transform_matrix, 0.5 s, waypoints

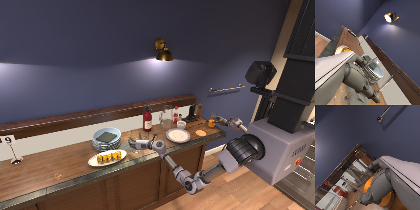R 686 -342 83, 50 86 -12, 86 -51 0, 65, tips 15 7 125, 24 87 126, 5 87 125, -14 88 122, -37 88 110. L 670 488 127, 99 -1 -17, 0 -100 0, 86, tips 15 2 126, 25 -96 127, 5 -101 125, -15 -99 121, -39 -97 106. Base. Camera -274 846 864, 79 -45 -41, -47 -88 5
right matrix: 0.063 0.862 0.502 0.686 0.103 -0.506 0.856 -0.342 0.993 -0.002 -0.121 0.083; gripper: 0.065; thumb: 0.015 0.007 0.125; index: 0.024 0.087 0.126; middle: 0.005 0.087 0.125; ring: -0.014 0.088 0.122; little: -0.037 0.088 0.110
left matrix: 0.170 -0.005 0.986 0.670 0.002 -1.000 -0.005 0.488 0.986 0.003 -0.169 0.127; gripper: 0.086; thumb: 0.015 0.002 0.126; index: 0.025 -0.096 0.127; middle: 0.005 -0.101 0.125; ring: -0.015 -0.099 0.121; little: -0.039 -0.097 0.106
base: 0.000 0.000 0.000

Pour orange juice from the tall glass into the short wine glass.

right matrix: 0.063 0.862 0.503 0.687 0.104 -0.507 0.856 -0.341 0.993 -0.002 -0.122 0.083; gripper: 0.064; thumb: 0.015 0.008 0.125; index: 0.024 0.086 0.126; middle: 0.005 0.085 0.125; ring: -0.015 0.086 0.122; little: -0.036 0.087 0.110
left matrix: 0.169 -0.005 0.986 0.672 -0.006 -1.000 -0.004 0.489 0.986 -0.006 -0.169 0.127; gripper: 0.079; thumb: 0.015 -0.005 0.127; index: 0.025 -0.097 0.127; middle: 0.005 -0.100 0.125; ring: -0.015 -0.097 0.121; little: -0.039 -0.096 0.106
